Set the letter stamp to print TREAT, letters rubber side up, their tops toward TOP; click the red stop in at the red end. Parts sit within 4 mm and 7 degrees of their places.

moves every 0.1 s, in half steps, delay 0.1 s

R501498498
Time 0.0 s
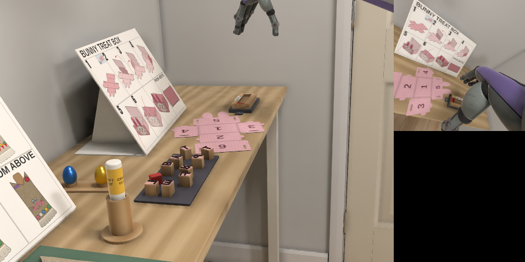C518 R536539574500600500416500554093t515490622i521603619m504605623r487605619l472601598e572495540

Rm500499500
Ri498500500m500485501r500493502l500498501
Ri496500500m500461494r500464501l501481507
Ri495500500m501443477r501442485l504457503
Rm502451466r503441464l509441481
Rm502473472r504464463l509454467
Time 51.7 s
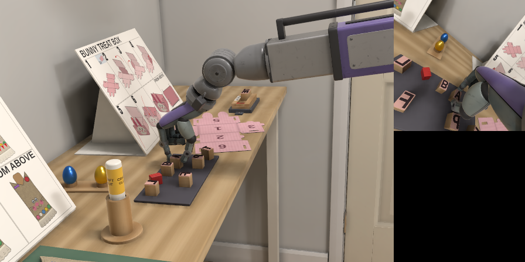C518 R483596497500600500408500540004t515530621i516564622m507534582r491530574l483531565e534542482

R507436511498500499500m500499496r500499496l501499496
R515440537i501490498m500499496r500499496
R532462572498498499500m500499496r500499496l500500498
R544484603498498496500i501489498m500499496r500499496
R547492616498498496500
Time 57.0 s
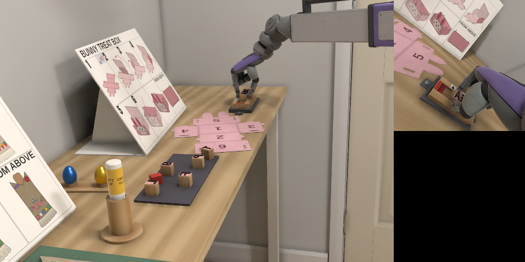C518 R530593618500600500404500529003t515530622i516565623m507533570r492528565l483531556e570541592

Ri500500499r499500500l500500499
Rt500499500i500501500r500500499l500500499
Ri500501500r500500499l501500500
Rt500499500i500502500l500500501
Rt500496500i500504500
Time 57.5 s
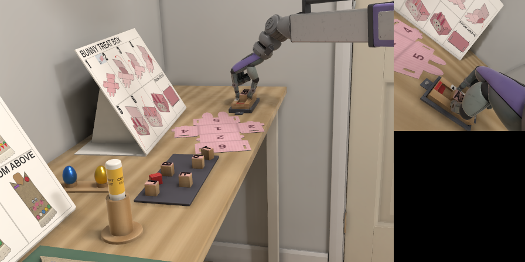C518 R530593618500600500404500529007t515528622i516566623m507533570r492528565l483531556e570541592

Rt500497500i500503500
Rt500496500i500503500m500502505r500501504l500499504
Ri499503500m500501510r500501506l501499507
R502484497m500500510l500501507
R502466497m499502509r500501503l500501505
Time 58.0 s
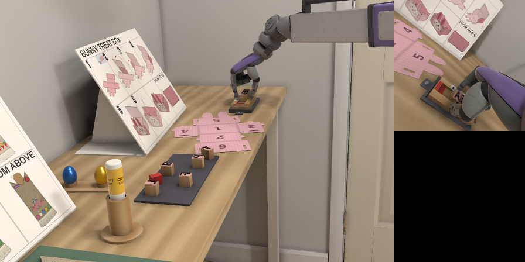C518 R530593618500600500404500529014t515523622i515571623m507534577r492529570l483530561e570541592

R497456482500502500500r500501503l499502508
R489456456500504500500m500502504r499501503
R479470422500506500500i500501500m500501503r499501503
R472484398500510500500r499501503
R466494380500512500500m500501502l501501502
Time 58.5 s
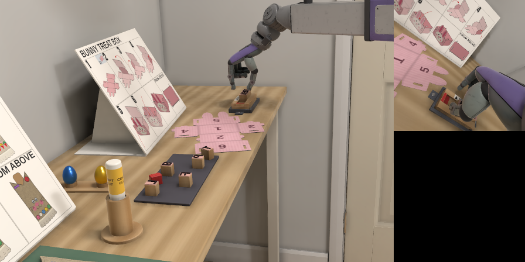C518 R527585606500600500405500532016t515523622i515572623m506536585r491531576l481532569e568533583

R466498377500512500500
R466498377500512500500
R467498378500514500500
R467498378499514502500
R466498377499514502500
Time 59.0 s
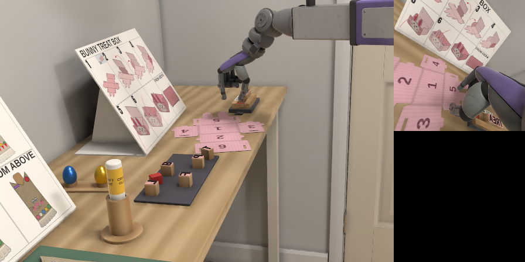C518 R518584575500600501410500544017t515523622i515573623m506537587r491532578l481532571e562533550

R465498377500516500500
R467500376498516499500
R467500378498514499500
R467498378500514500500
R466498380499512502500
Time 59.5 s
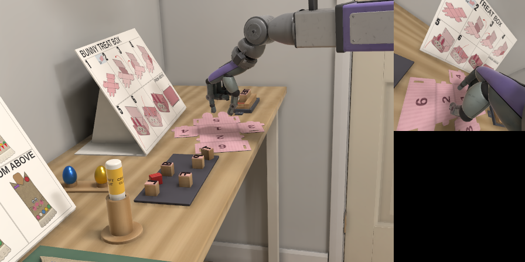C518 R510584542500600500417500556017t515523622i515573623m506537587r491532578l481532571e556533518

R467498383499512502500
R470500394498510499500
R474502403498508499500
R479512425499506502500
R486524445499504502500
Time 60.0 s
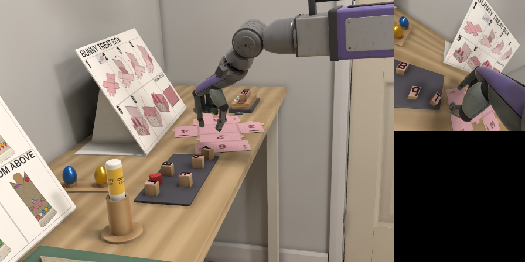C518 R502585514500600501423500564017t515523622i515573623m506537587r491532578l481532571e549533492

R493528468498504499500
R497524485
R500514496
R502504501
hold
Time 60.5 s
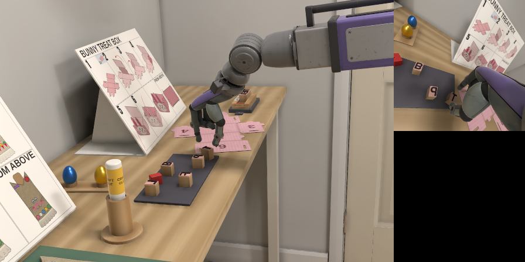C518 R500591508500600500424500565017t515523622i515573623m506537587r491532578l481532571e547538484

hold
R502498501
hold
hold
R502500504
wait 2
R502500501
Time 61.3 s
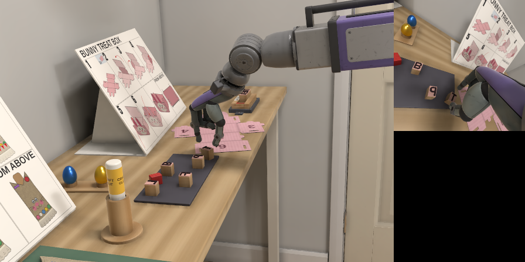C518 R500591508500600500424500565017t515523622i515573623m506537587r491532578l481532571e547538485

R502512501
R502524501499498502500
R502526501
R503520499
hold
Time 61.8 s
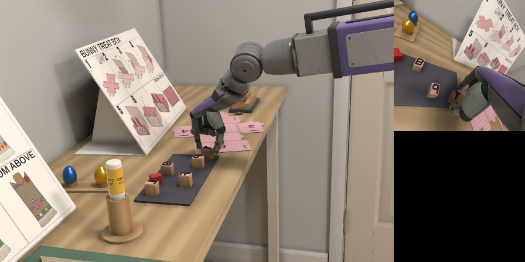C518 R500596508500600500424500565017t515523622i515573623m506537587r491532578l481532571e547541485

hold
R502498501
hold
Rt500502500
Rt500505500i500497500
Ri500493500
Rt500504500i501491500
Rt500504500i500497500
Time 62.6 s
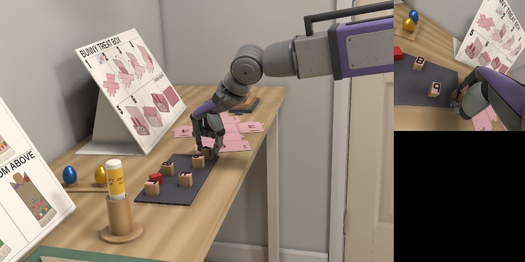C518 R500596508500600500424500565010t515527622i515568623m506537587r491532578l481532571e548542485

Rt500504500i500497500
Rt500501499l501500500
Rt500505498i501491499m500499498r500499498l501500498
Rt501511496i502487497m500498496r501499496l502499496
Rt501513496i502487497m500498496
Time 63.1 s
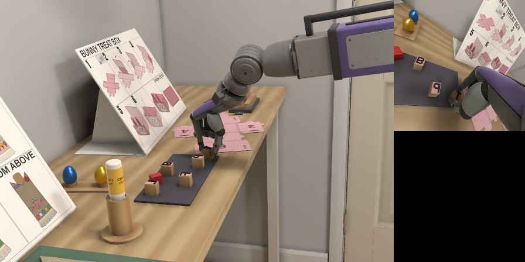C518 R500596508500600500424500565006t515529622i516564622m506536586r491531577l481532569e548542485

R502496501t501515496i502487497m500498496r500499496l502500496
R502480501t501514496m500498496r500499496l502500496
R501460503m500499496r500499496l501499496
R505442512500498500500i502486497m500499496r500499496l501499496
R510436527498496499500m500499496r500499496l501500496
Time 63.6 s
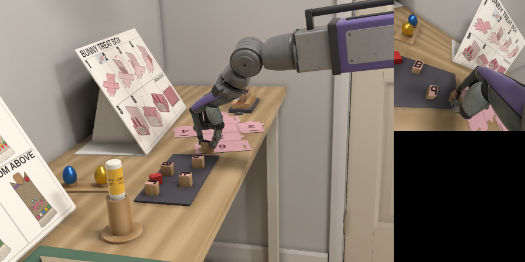C518 R500591508500600500424500565004t515530622i516564622m506533579r492530571l483531563e548539485

R521452563499494497500m500499496r500499496l501500497
R528476598498490496500m500499496r500499496l500500497
R534492620496488495500m500499496r500500496
R535496625498488496500
R538498629498486496500t502514496m500500497r500500497
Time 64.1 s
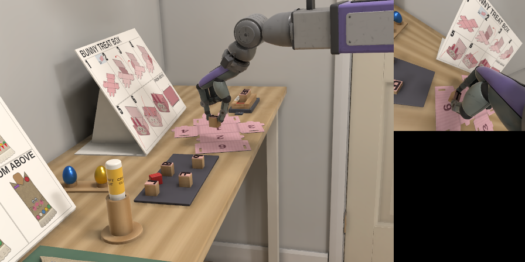C518 R506583530503600497419504558003t515529622i516563622m507532573r492529566l483530557e551531503

R537500626498486496500
R539498627497484494500
R539498627497484494500
R538498625497484494500t502513496i501490498m500501499
R536498624499486495500
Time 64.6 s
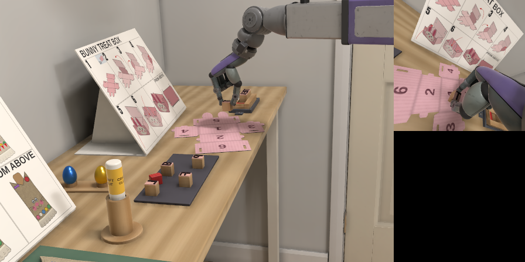C518 R515583564508600495412510546004t515529622i516562622m507532571r492528564l483530557e555530536

R536498624499486495500i501491498
R534498623499486495500
R533498617499486495500
R533498610500488496500
R528500593500492496500
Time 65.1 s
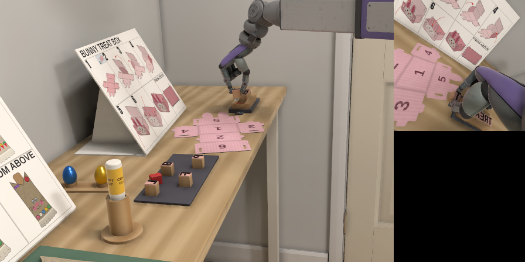C518 R523583596514599494407515533004t516529622i516563622m507533570r492528564l483530557e558529570

R525504580499494497500
R518514560501496498500
R513524538501498498500
R506526517
R504522505
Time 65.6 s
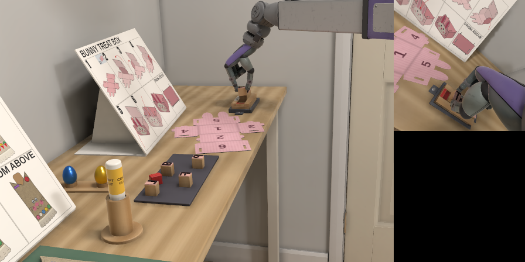C518 R528587612516598494406517529004t516529622i516563622m507533570r492528564l483530557e561531589

hold
hold
hold
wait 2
R499498497
hold
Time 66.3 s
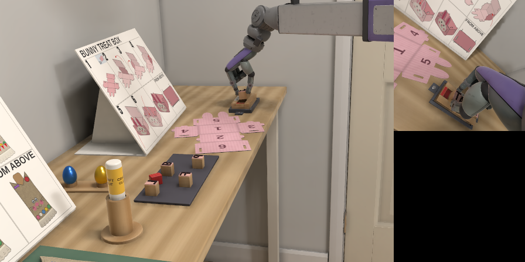C518 R528589612517598495406517529004t516529622i516563622m507533570r492528564l483530557e561534589

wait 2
R501500498
R500504500500498500500
R497506501498498499500
R496506502
R494504503501500503500
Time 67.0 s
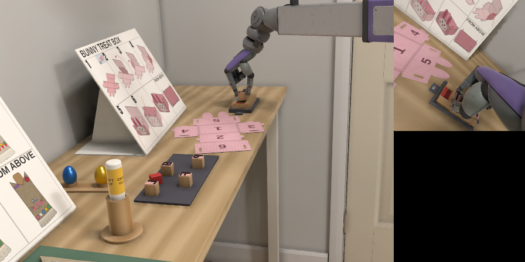C518 R528591612517598494406518529004t516529622i516563622m507533570r492528564l483530557e560535590

R498502503504500509500
R504502500506500517500
R509506501506500522500
R511508502507500520500
R510506503505500515500
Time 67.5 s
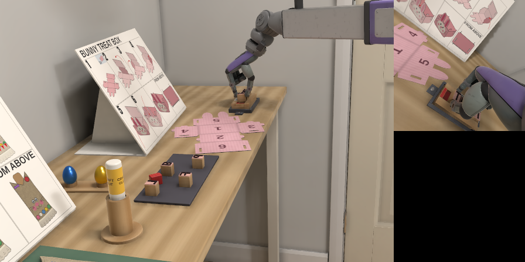C518 R527592613507600497405508529004t516528622i516562622m507533570r492528564l483530557e564538589

R506502501
R503500502
hold
R503498499
hold
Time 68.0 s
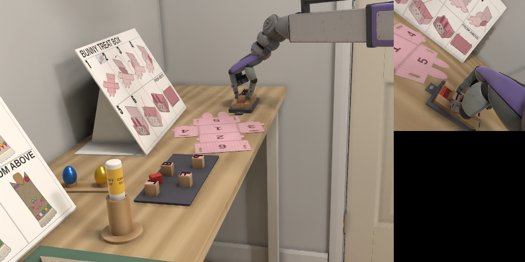C518 R528593614501600499404501529004t516528622i516562622m507533570r492528564l483530557e568540588

Rt500513496
hold
Rt500510497i501494499
R501498498t500503500i500498500r500500499
Rt500499500i500501500r500500501
Rr499500500
R501496498t501499500i500501500r500500499
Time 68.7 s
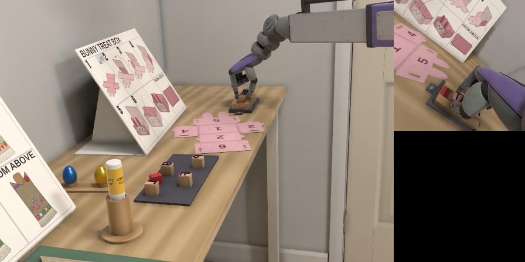C518 R528593614501600499404501529007t515527623i516564622m507533570r492528565l483530557e568540588

Rr500500499
Rt500497499i499503500
R501498498t499494499i499508500m500500503r500500503l500500504
Rm500501510r499501506l500501508
Rt500498500i500505500m500501507l500500506
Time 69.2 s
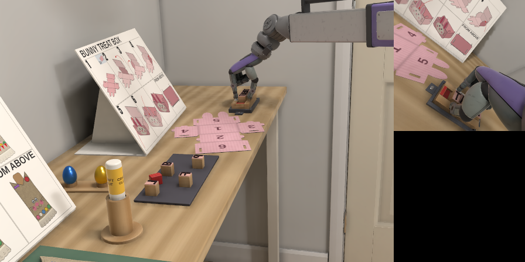C518 R528593614501600499404501529014t515522622i515569623m507533572r492528567l483530559e568540588

Rt500501500m500502509r499503506l500500506
R501494498i500501500m500502508r500502505l500501507
R501476498m500502507r500501503
R498458492r500500502l500502504
R486456464500496500500r500500502l500501502
